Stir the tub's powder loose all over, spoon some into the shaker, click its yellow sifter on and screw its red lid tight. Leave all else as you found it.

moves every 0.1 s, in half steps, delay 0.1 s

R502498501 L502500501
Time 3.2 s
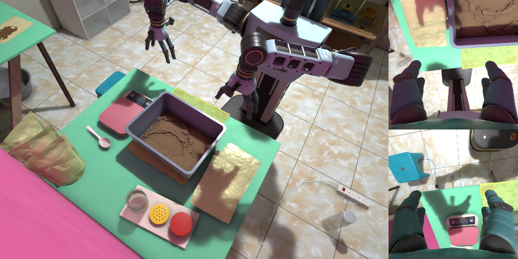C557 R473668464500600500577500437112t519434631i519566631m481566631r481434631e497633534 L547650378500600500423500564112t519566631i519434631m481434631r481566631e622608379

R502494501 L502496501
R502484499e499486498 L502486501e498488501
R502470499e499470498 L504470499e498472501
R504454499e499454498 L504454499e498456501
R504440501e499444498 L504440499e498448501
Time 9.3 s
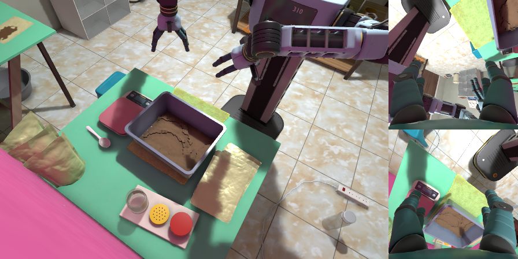C557 R486642441500600500600500508112t519434631i519566631m481566631r481434631e490602516 L543627401488579560409516461112t519566631i519434631m481434631r481566631e626581372

L479502553614368388500
L475498538619376376500
L472498520623386366500
L469502502626398363500e529558476
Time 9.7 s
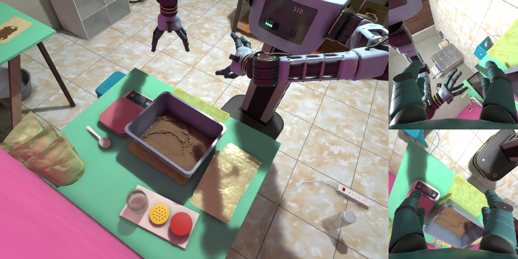C557 R486642441500600500600500508112t519434631i519566631m481566631r481434631e490602516 L539626411471544585480584450112t519566631i519434631m481434631r481566631e630588367

L470508488627410365500
L473516476624422370500
L477524469620434380500
L482528466611446392500e528540488
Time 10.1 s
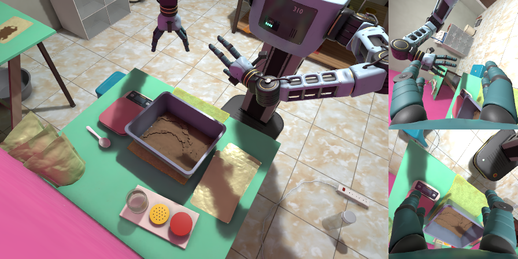C557 R486642441500600500600500508112t519434631i519566631m481566631r481434631e490602516 L534627409448514584556580521112t519566631i519434631m481434631r481566631e635596364

L487532466599456408500e520538490
L490530472583466423500e519530493
L494526477563474441500
L498520484545482461500
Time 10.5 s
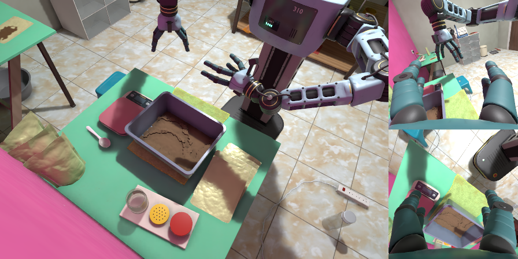C557 R486642441500600500600500508112t519434631i519566631m481566631r481434631e490602516 L531631403432501574572520566112t519566631i519434631m481434631r481566631e639601362

L500512492525488479500
L501504496512494490500
L502500499
hold
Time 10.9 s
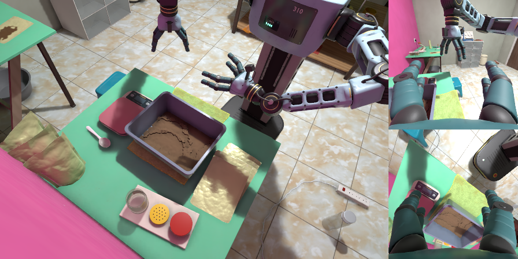C557 R486642441500600500600500508112t519434631i519566631m481566631r481434631e490602516 L530634402428500569569500572112t519566631i519434631m481434631r481566631e640603362

hold
hold
hold
L504498501
L505498503
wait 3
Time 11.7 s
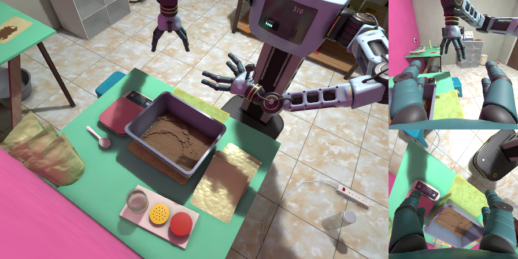C557 R486642441500600500600500508112t519434631i519566631m481566631r481434631e490602516 L530633402428500569569500572112t519566631i519434631m481434631r481566631e641603362

hold
B502498503
B506494511
B511488523
B517482536
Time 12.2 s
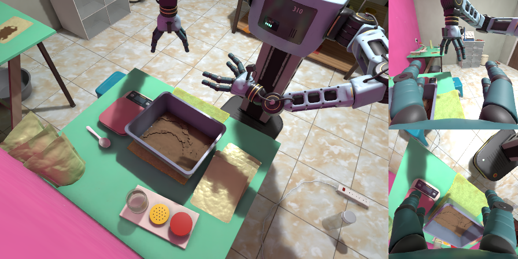C557 R486642438500600500600500510112t519434631i519566631m481566631r481434631e488602514 L530633400426500568568500574112t519566631i519434631m481434631r481566631e641603362

B524476547
B529472557
B534468565
B537465573
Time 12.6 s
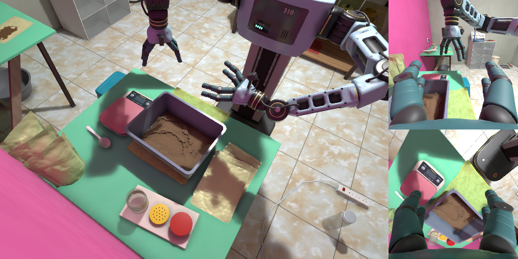C557 R478642419500600500597500524112t519434631i519566631m481566631r481434631e472602497 L528634387418500557557500582112t519566631i519434631m481434631r481566631e643603365

B540462578
B542461582
L502498501 B543460583
B543460583
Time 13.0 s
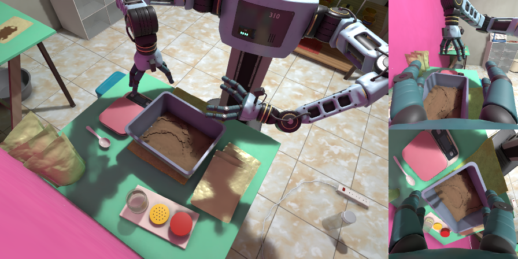C557 R473642387500600500589500545112t519434631i519566631m481566631r481434631e451602462 L528633367407500537537500593112t519566631i519434631m481434631r481566631e645603370

B542460581
B540462577
B537465571
B533469563
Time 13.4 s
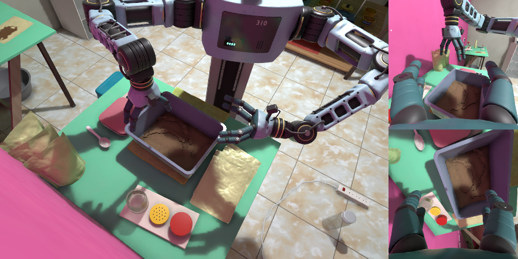C557 R474642357500600500579500562112t519434631i519566631m481566631r481434631e436602421 L532633349402500518518500598112t519566631i519434631m481434631r481566631e647603376

B528473555
B522478545
B516484533
B510490521
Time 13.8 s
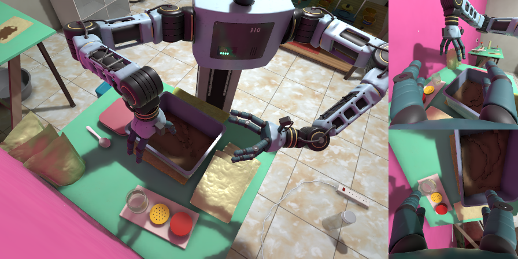C557 R480642333500600501568500574112t519434631i519566631m481566631r481434631e432602391 L538634335400500502502500600112t519566631i519434631m481434631r481566631e647603380

hold
hold
hold
hold
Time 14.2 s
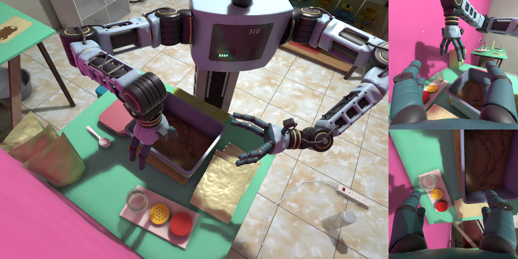C557 R482642329500600500565500576112t519434631i519566631m481566631r481434631e431602384 L541633332400500498498500600112t519566631i519434631m481434631r481566631e647603382

R500500500
hold
hold
hold
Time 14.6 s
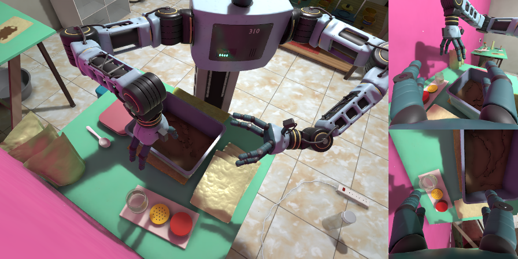C557 R482642329500600500565500576112t519434631i519566631m481566631r481434631e431602384 L540633332400500498498500600112t519566631i519434631m481434631r481566631e647603381

R493504491t500506500i500494500m500494500r500506500 L505498503t500494500i500506500m500506500r500494500
R483514478t500512500i500488500m500488500r500512500 L507498502t500488500i500512500m500512500r500488500
R467528457t500511500i500489500m500489500r500511500 Lt500488500i500512500m500512500r500488500
R454540440t500511500i500489500m500489500r500511500 Lt500489500i500511500m500511500r500489500
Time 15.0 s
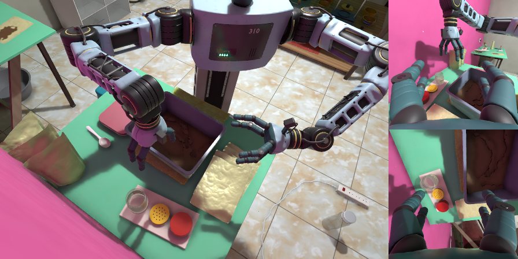C557 R480643327500600500565500576099t519443631i519558632m481558632r481442632e432602384 L541633332400500498498500600099t519557631i519442631m481442631r481558631e647603382

R445548428498498501500t500511500i500489500m500489500r500511500 Lt500496501i500506501m500506501r500494501
R441556423t500511500i500489500m500489500r500511500 Lt500485501i500523501m500523501r500477501
R442566427t500504500i500490500m500490500r500510500 Lt500496500i500506500m500506500r500494500
R448578433t500507500i500488500m500488500r500512500 Lt500487499i500520499m500520499r500480499
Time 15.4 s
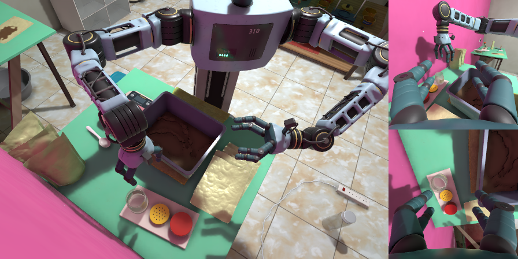C557 R472651315500600501564499577073t519456631i519545632m481545632r481455632e433605381 L541633332400500498498500600070t519544632i519458633m481458633r481542633e647603382

R460590447t500503500i500498500m500498500r500502500 Lt500506499i500491499m500491499r500509499
R472596460498498501500t500510499i500486498m500486498r500514498 Li500490499m500490499r500510499
R482586474t500500499i500501499m500501499r500499499e512524482
R489566484e509516489
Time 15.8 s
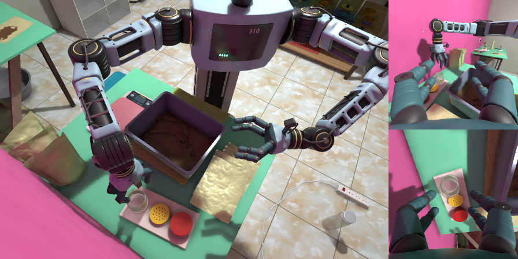C557 R466665306500600501564499577055t519463631i519535631m481535631r481465631e436609377 L541633332400500498498500600076t519547631i519455632m481455632r481545632e647603382

R493540491i500506500m500506500r500494500
hold
hold
R501500502498500501500
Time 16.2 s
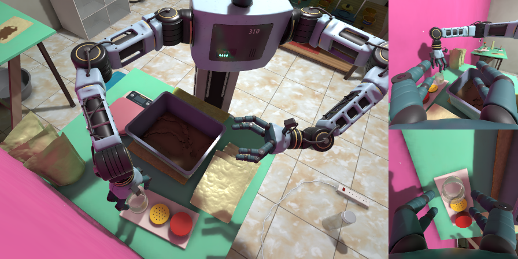C557 R464672305500600501564499577063t519460630i519539631m481539631r481461631e437611376 L541633332400500498498500600081t519549631i519451631m481451631r481549631e647603382

hold
hold
R501506502
R503516503
R503534503
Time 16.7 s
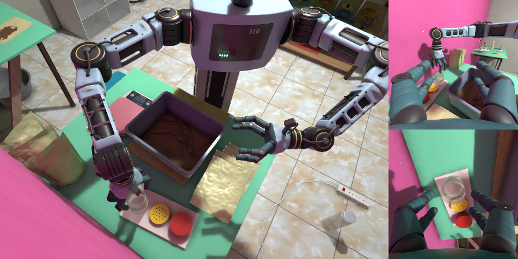C557 R464673305500600500564500577064t519460630i519540631m481540631r481460631e437611376 L541633332400500498498500600081t519549631i519451631m481451631r481549631e647603382

R505546503
R502552501
R502550501
R501540502
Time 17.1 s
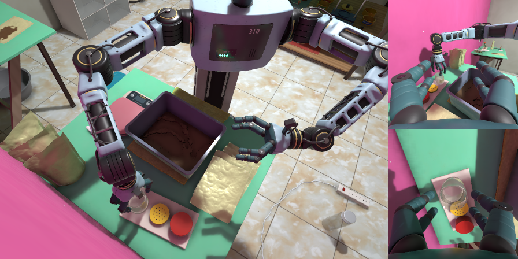C557 R465680305500600500564500577064t519460630i519540631m481540631r481460631e438613376 L541633332400500498498500600081t519549631i519451631m481451631r481549631e647603382

R501528504t500507500i500494500m500494500r500506500
R501516504t500513500i500488500m500488500r500512500
R501506504498502501500t500502500i500498500m500498500r500502500
R501502502t500508499i500486498m500486498r500514498
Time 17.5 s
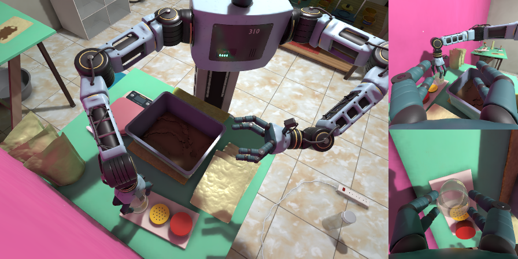C557 R465685305500600500564500577049t519468631i519533631m481534631r481467631e438615375 L541633332400500498498500600081t519549631i519451631m481451631r481549631e647603382

R501500502500502500500t500519495i500470491m500469491r500530491
Rt500530490i500456480m500454480r500545480
Rt500530489i500456479m500454478r500546478
Rt499528490i500458480m500456479r500545479
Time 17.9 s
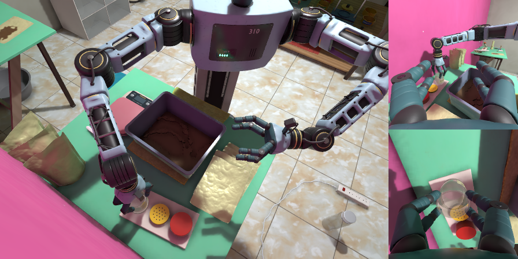C557 R465685305500600500564500577043t519470630i519530631m481531631r481469631e438615376 L541633332400500498498500600081t519549631i519451631m481451631r481549631e647603382

Rt499526491i500459481m500457480r500542480
R501492502t499524492i500461482m500459482r500541482
R501478502i500462483m500460483r500540483
R502452501r500539483
R505424503t499523493i500462484
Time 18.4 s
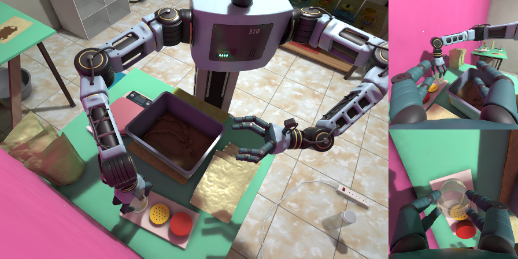C557 R465683305500600500564500577043t519471630i519530631m481531631r481469631e438615376 L541633332400500498498500600081t519549631i519451631m481451631r481549631e647603382

R515400508e494466502
R528390519e497462503
R550390530e499460502
R567398542
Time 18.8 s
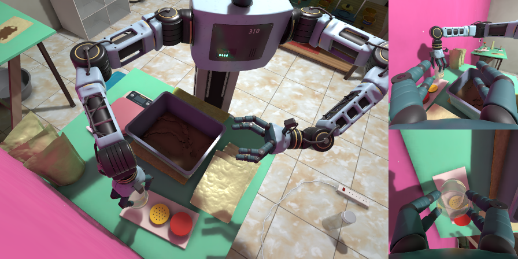C557 R467669306500600500564500576043t519471630i519530631m481531631r481469631e437611377 L541633332400500498498500600081t519549631i519451631m481451631r481549631e647603382

R584406549
R592410555502498499500
R596412556
R597412558
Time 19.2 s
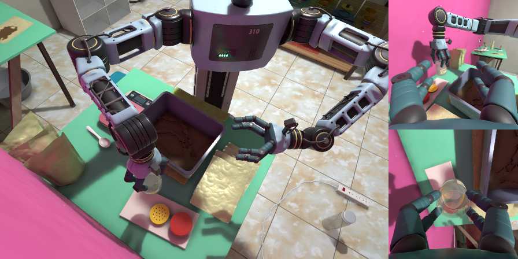C557 R480654313500600499564501577043t519471630i519530631m481531631r481469631e437606377 L541633332400500498498500600081t519549631i519451631m481451631r481549631e647603382

R597412558502498499500
R597412558
R596412556e538458473
R596412556502498499500
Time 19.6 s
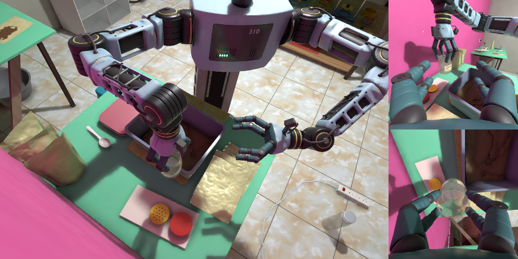C557 R495640322500600499564501577043t519471630i519530631m481531631r481469631e440601375 L541633332400500498498500600081t519549631i519451631m481451631r481549631e647603382

R600416553
R606422547
R613432535500498500500
R620444523e590460458
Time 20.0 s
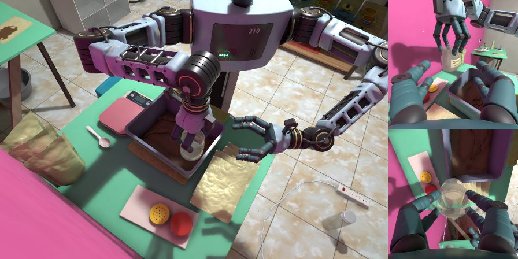C557 R510627330500600500563500578043t519471630i519530631m481531631r481469631e447594370 L541633332400500498498500600081t519549631i519451631m481451631r481549631e647603382

R616460514e591464462
R606476508e585472470
R593488507
R583494506
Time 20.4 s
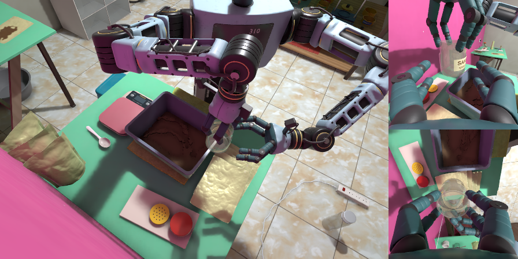C557 R526621331499600500563501578043t519471630i519530631m481531631r481469631e461588364 L541633332400500498498500600081t519549631i519451631m481451631r481549631e647603382

R568496504
R553498504
R534500503 Lt500489500i500511500m500511500r500489500
R519500503
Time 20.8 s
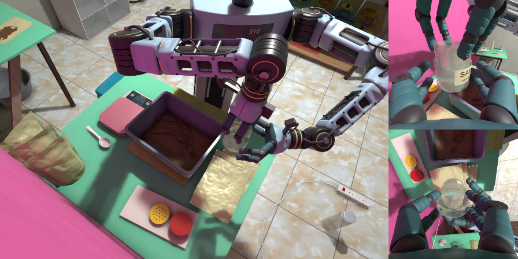C557 R539620332499600500562500578043t519471630i519529631m481531631r481469631e471587361 L541633332400500498498500600081t519548631i519452631m481452631r481548631e647603382

R507500502499502498500 Lt500489500i500511500m500511500r500489500
Lt500490500i500511500m500501500r500489500
Lt500493499i500512499m500513499r500488499
Lt500481496i500531493m500534493r500469493
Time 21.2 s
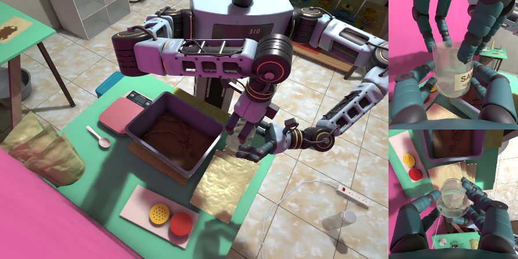C557 R541620332500600500563500578043t519470630i519529631m481531631r481469631e473587361 L541633332400500498498500600060t519537632i519461632m481459631r481539632e648603382

Lt500470491i500548482m500550482r500454483
Lt500470491i500548481m500550481r500453482
R499498502
hold
R497498503
Lr500454481
hold
Ri501463484m501461483r501539483
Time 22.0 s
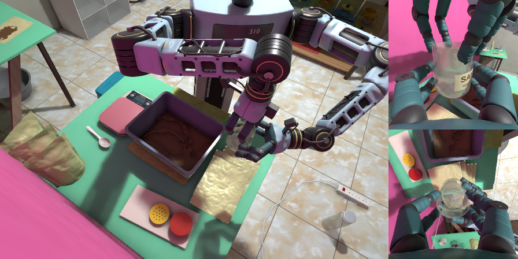C557 R541620332500600500563500578043t519471630i519529631m481531631r481469631e473587361 L541633332400500498498500600057t519535631i519463631m481461631r481537631e647603382

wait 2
Rt499515497i501468490m501464486r501533490
Rt499507501i501483498m501479497r501521497
Rt499489505i500508505m500506505r500494505
Rt500471502i500528502m500526502r500474502
Rt500467499i500534499m500533499r500468499
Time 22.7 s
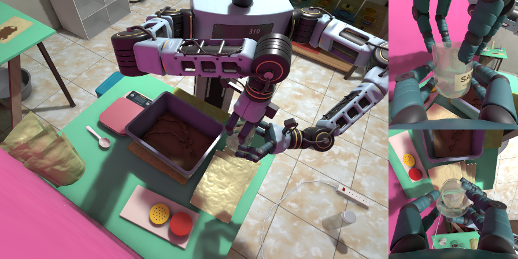C557 R541620332500600500563500577047t519468632i519531633m481532633r481467633e473587361 L541634332400500498498500600057t519535631i519462631m481461631r481537631e647603382

hold
Ri500515497m500515497r500485497
Rt500497499i500507498
Rr500497499
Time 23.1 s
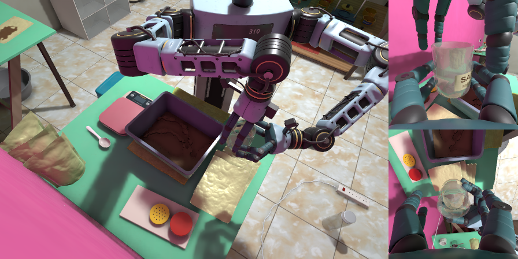C557 R540620332500600500563500577109t519436632i519561633m481562633r481438633e473587361 L541633332400500498498500600057t519535631i519462631m481461631r481537631e647603382

R499492502t500511499i500490499m500489499r500511499
R499478502t500511500e505484505
R482466503t500511499i500489499m500490499r500510499e494468514
R452458501t500511499i500489499m500490499r500510499e468468521
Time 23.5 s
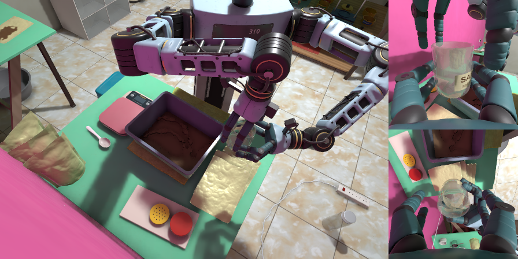C557 R540619332500600500563500577098t519443631i519558632m481557632r481442632e473586361 L541633332400500498498500600057t519535631i519462631m481461631r481537631e647603382

R417462500t500512497i500488499m500489499r500511500e440472531
R388474500499498498500t500513489i500487492m500488493r500512494e415482538
R372492496499496498500t500517483i500485486m500487487r500512488e403500541
R367508491499492498500t500511487i500485483m500484483r500516482e400518542
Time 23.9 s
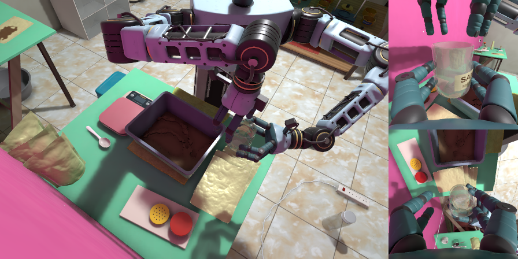C557 R531614332500600499563500578069t519458627i519544629m481545630r481455630e465581365 L542633332400500498498500600057t519535631i519462631m481461631r481537631e647603382

R369524482499490496500t500504500i500490498m500489498r500512498e405534541
R375540474497490497500t500502498i500497496m500497496r500503496
R379552469497490497500t500505497i500495498m500496498r500504498
R383558466497490497500t500512492i500484491m500484492r500516492
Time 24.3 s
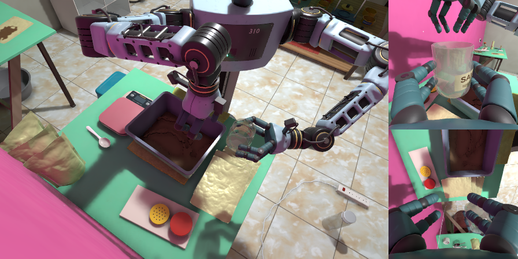C557 R512615330503600499560499580046t519469618i519531619m481531619r481469620e449585372 L541633332400500498498500600057t519535631i519462631m481461631r481537631e647603382

R383560466497490497500t500500499i500500499m500500499r500499499
R383560466497490497500t500505496i500492495m500492495r500508495
R384560464495490497500t500494501i500507499m500506498r500495497e454534538
R384560464495490497500t500496501
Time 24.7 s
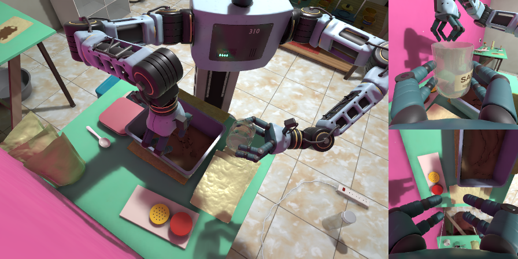C557 R491626323506600498555499584032t519476612i519523614m481524615r481475616e438593378 L541633332400500498498500600057t519535631i519462631m481461631r481537631e647603382

R384560464495490497500r500495499
R384560464495490497500
R384560464495492497500
R387560465495492497500
